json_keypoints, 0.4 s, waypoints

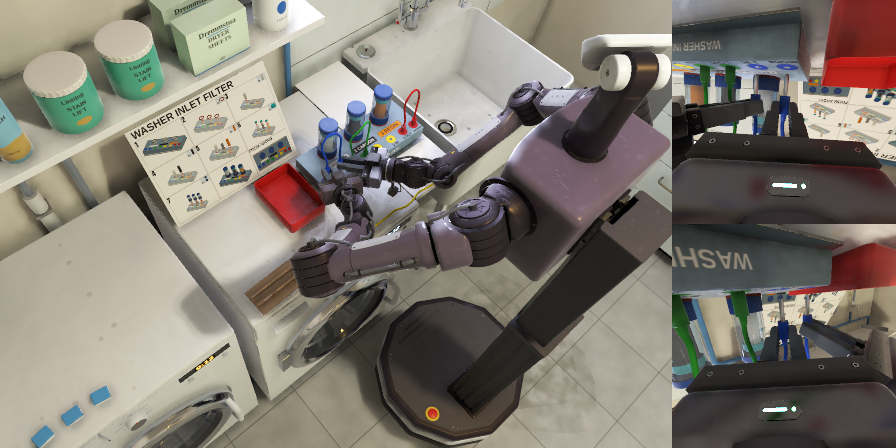R 557 101 101, 83 53 -19, -54 84 0, 13. L 557 152 103, 87 -30 -39, 33 95 -1, 13. Base. Camera -102 756 1320, 36 -36 -86, -65 -76 5
{"right": {"points": [457.3, 37.0, 124.3, 565.4, 86.6, 101.5, 547.6, 114.4, 101.5]}, "left": {"points": [452.4, 188.5, 149.5, 562.2, 167.7, 102.7, 551.4, 136.6, 102.9]}, "base": [0.0, 0.0, 0.000]}

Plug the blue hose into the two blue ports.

{"right": {"points": [458.3, 40.0, 122.6, 564.1, 93.5, 101.2, 553.6, 110.5, 101.3]}, "left": {"points": [453.1, 186.3, 149.0, 561.5, 160.8, 103.4, 555.3, 141.8, 103.5]}, "base": [0.0, 0.1, 0.000]}
